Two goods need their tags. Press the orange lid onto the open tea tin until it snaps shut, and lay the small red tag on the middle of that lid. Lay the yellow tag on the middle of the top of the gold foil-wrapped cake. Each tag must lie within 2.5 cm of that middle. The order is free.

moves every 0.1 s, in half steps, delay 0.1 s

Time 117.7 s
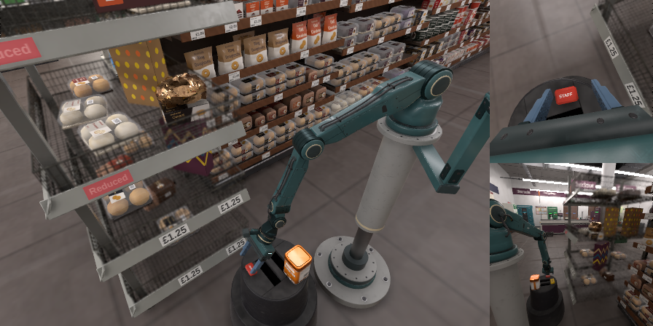C540 R486733376449582473454500589074

R510500492
R520500485500498500500
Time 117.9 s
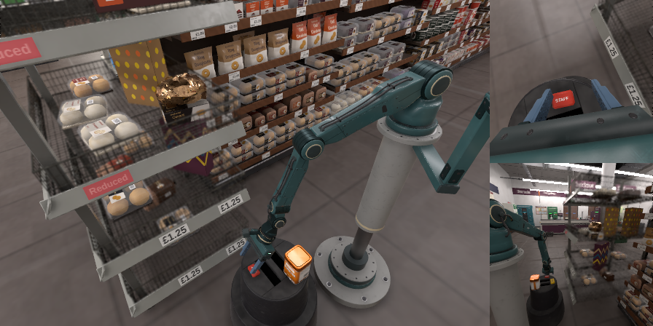C540 R486733376449582473454500589074

R523512481
R519524482
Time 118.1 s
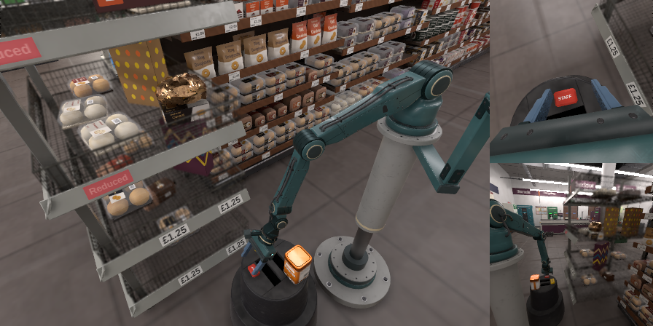C540 R488733375449582473453500588074

R514528487
R508524494
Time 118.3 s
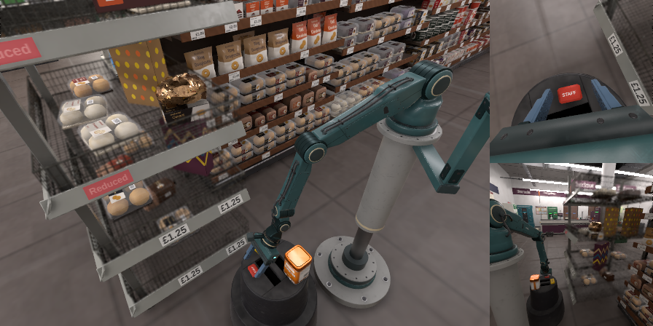C540 R490735373450582473453500588074

R502514499
hold
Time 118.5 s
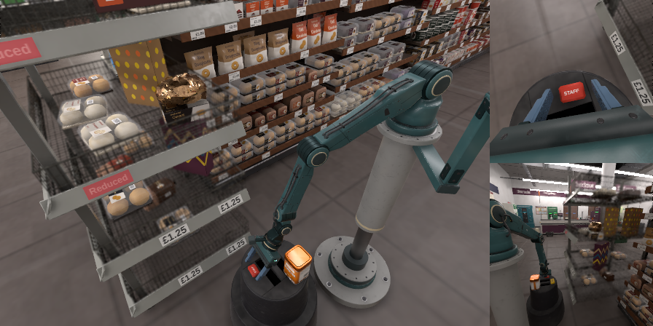C540 R491738372449582473453500588074

R500500500
R502500500500500500460
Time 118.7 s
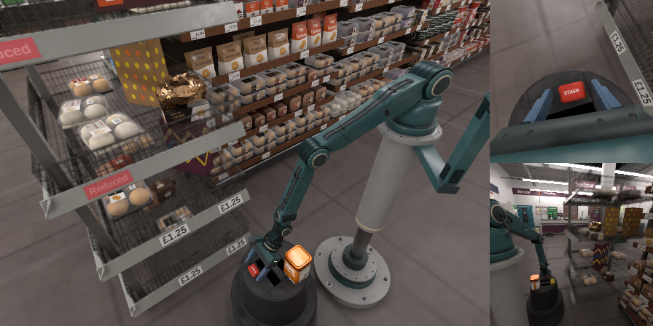C540 R491739372449582473453500588074

R500500500500500500460
R500500500500500500460
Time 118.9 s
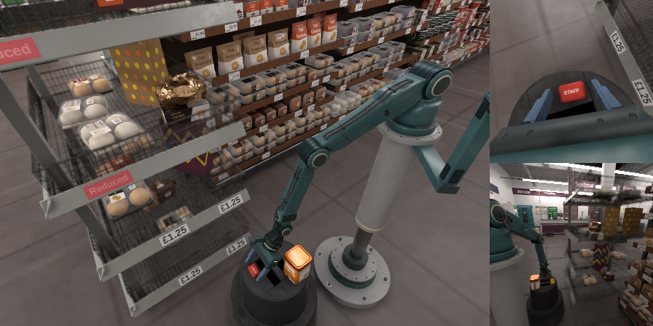C540 R491739372449582473453500588074

R500500500500500500460
R500500500500500500490
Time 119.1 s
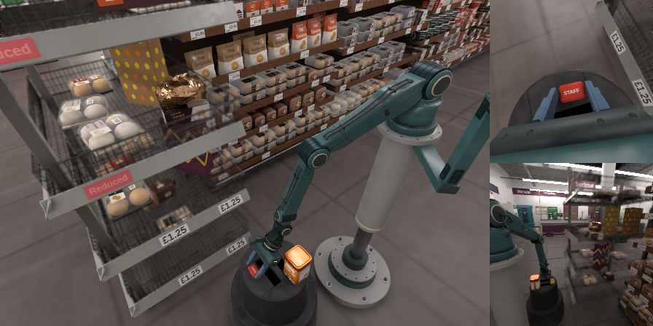C540 R491739372449582473453500588052

R500500500500500500490
R500500500500500500490
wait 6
R498484501
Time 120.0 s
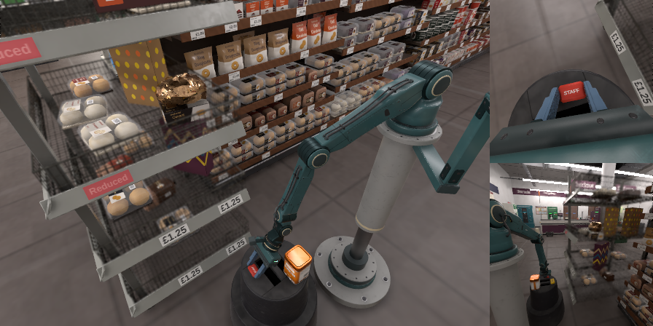C540 R491739372449582473453500588047

R495462505
R491432510500498500500
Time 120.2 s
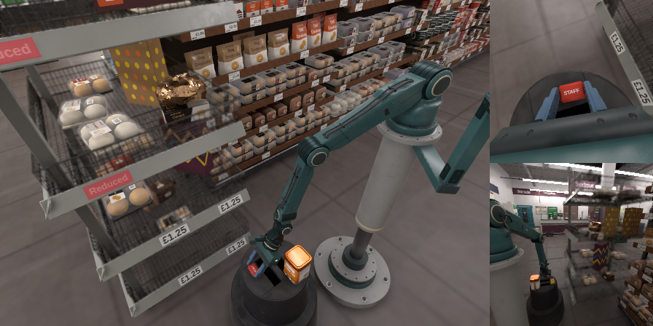C540 R491736372449582473453500588047

R493412513500496500500
R499402512500494500500
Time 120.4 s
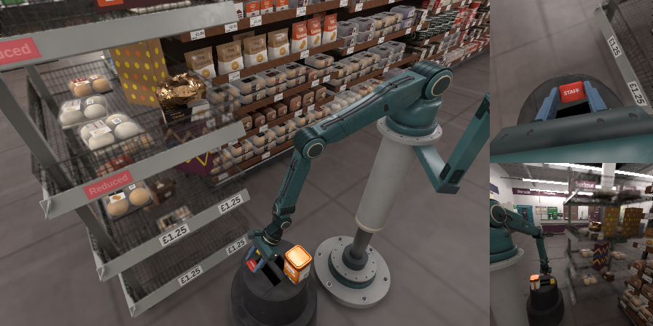C540 R490728374449582472452500588047

R510404509500492500500
R526418504500492500500
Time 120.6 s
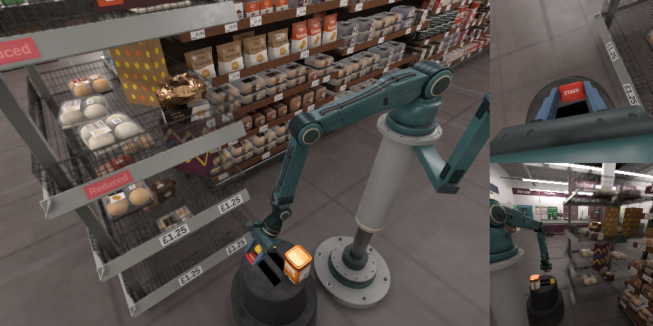C540 R490717375450582471450500587047

R546434497500492500500
R568452492500492500500
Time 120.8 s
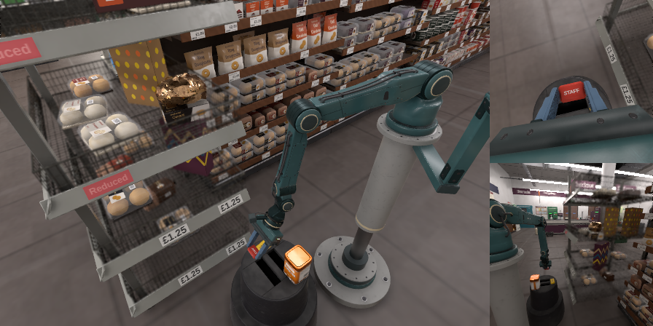C540 R492711375451582470448500586047

R586466487500492500500
R602478480500490500500
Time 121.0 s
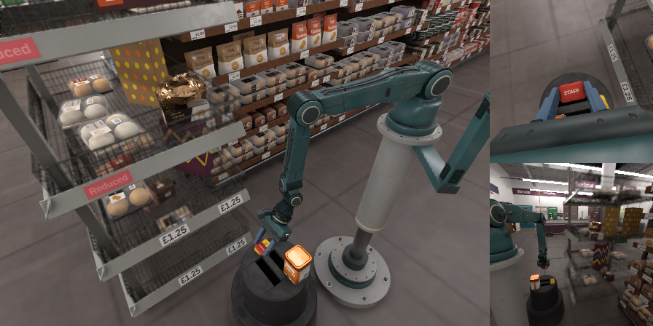C540 R502704374452582468445500584047

R613486479500490500500
R610494480500492500500
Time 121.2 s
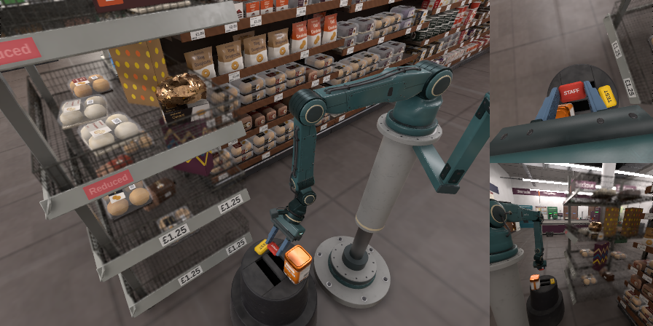C540 R513702372453582467442500582047

R597502483500494498500
R564514491500496500500
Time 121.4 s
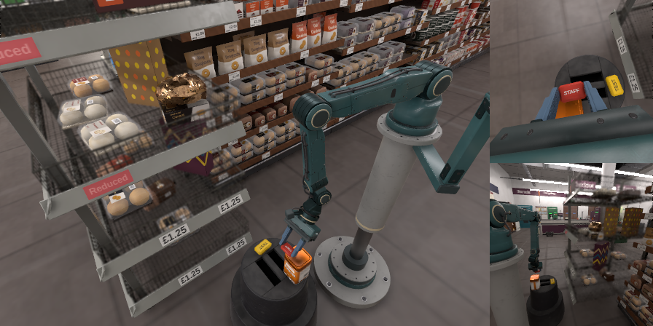C540 R524701370454582466440500580047

R535522499
R515516500
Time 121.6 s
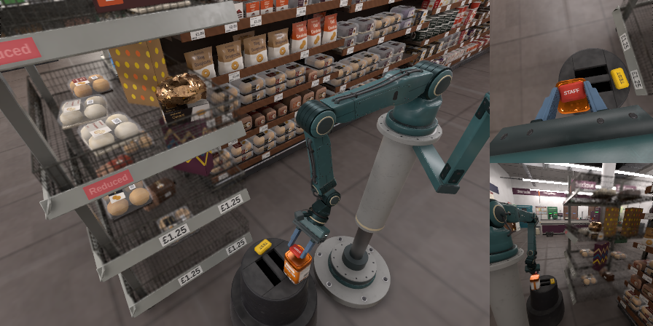C540 R530703370454582465439499579047

hold
hold
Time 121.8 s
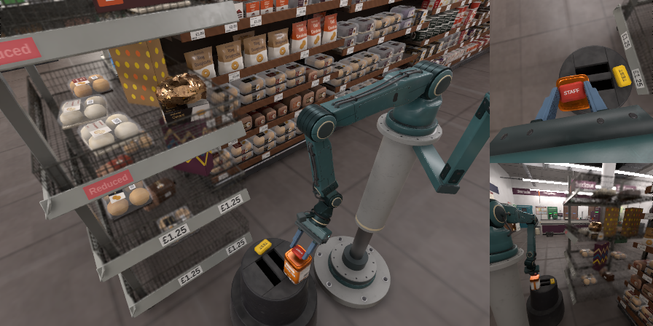C540 R531705369454582465439500579047

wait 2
R500510502
R500518502
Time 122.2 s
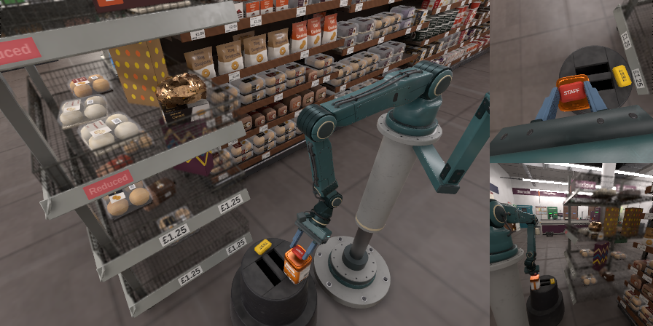C540 R531705369454582465439500579047

R500520500
R502518500
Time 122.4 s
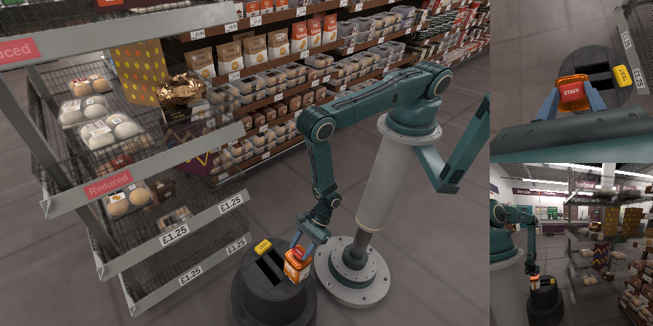C540 R531706370454582465439500579047

R500514500
R500508500500498498520
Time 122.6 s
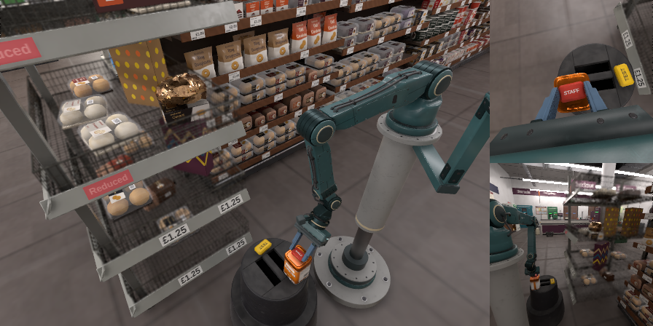C540 R531708370454582465439500579047

R500504500
R500502500500500500500
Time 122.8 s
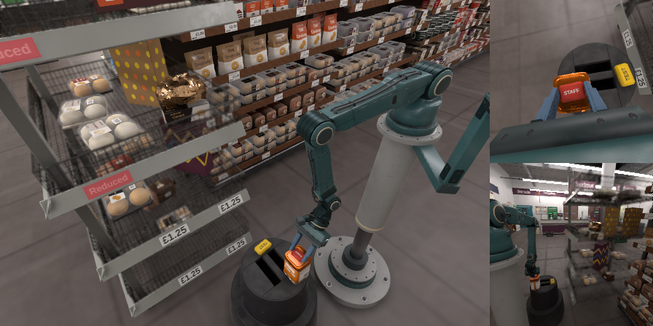C540 R531709370454582465439500579047

hold
hold
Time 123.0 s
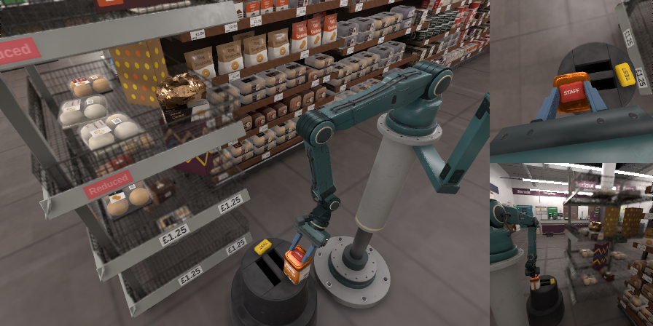C540 R531710370455582465439500579053

hold
hold
hold
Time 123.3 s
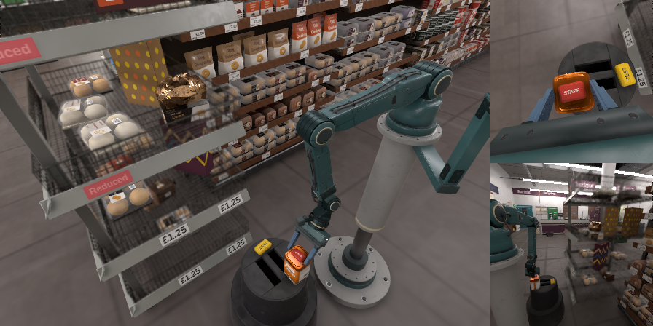C540 R531710370455582465439500579067

R503484505
R506468510
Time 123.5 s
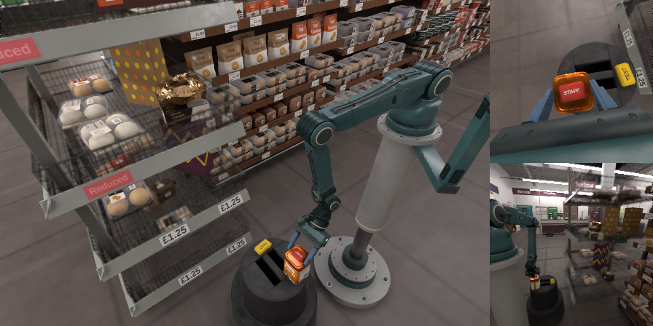C540 R531709370455582465439500579067

R496460524
R482464541498500501500
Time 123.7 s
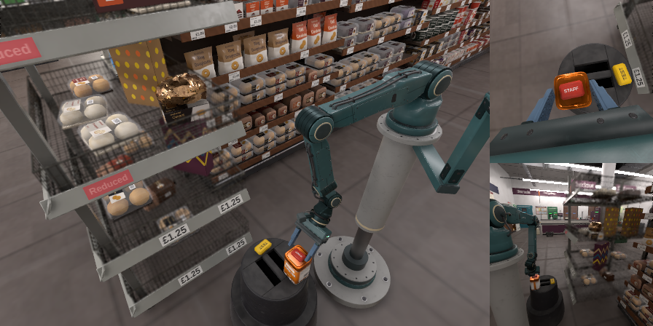C540 R532705371455582465439500579067

R460478560497498505500
R440496574494496507500
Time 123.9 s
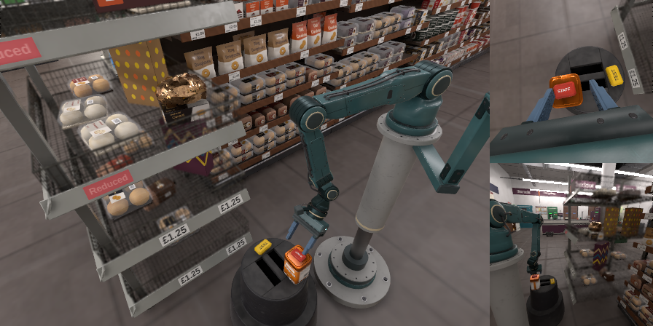C540 R529702376454581464439500579067

R429510579492496508500
R427520578492494508500
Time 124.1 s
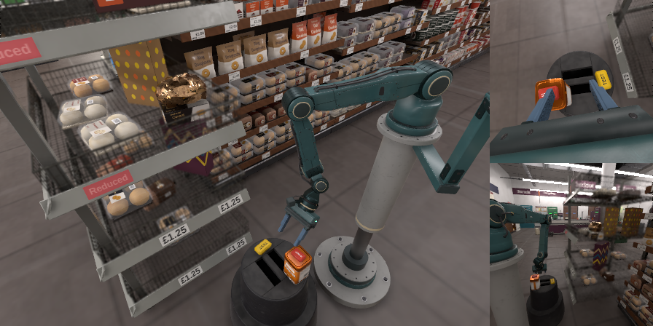C540 R522702385452579462438500578067

R433532568494494509500
R443544554494496509500
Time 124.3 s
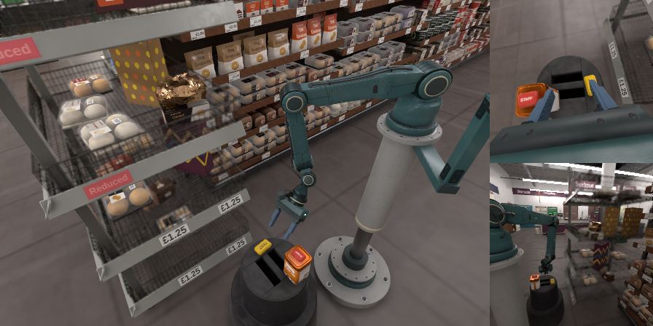C540 R514705393451577459436500577067

R456560534494498507500
R466572520495498505500
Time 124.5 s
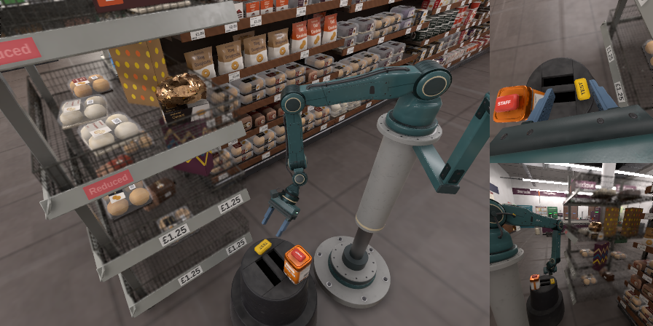C540 R509710398449574456435500576067

R478580507497496505500
R484580498497498505500
